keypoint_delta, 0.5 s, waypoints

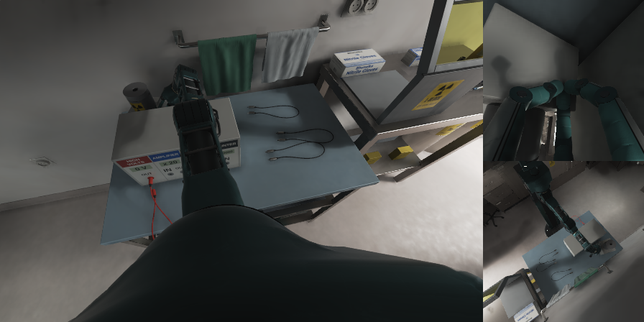R -333 562 558, -60 76 -26, 11 -24 -96, 1, tips 0 -9 153, 9 5 153, -7 4 152. Base. Camera 663, 0 86 52, 100 0 0

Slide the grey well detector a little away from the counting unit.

R491497499497501516498496492t500501499i499499499m482511507 B500500500
